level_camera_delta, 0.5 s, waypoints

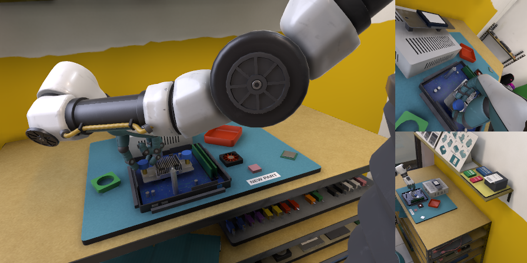R -145 286 473, 1 100 0, 78 -1 63, 23, tips 15 28 125, 24 65 126, 6 66 126, -10 40 66, -22 39 60. Base. Camera 356, -3 42 91, 100 7 0

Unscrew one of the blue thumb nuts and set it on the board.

R500500501500500500481t501513496i499493499m500494498r500500498l501501498 B500500500
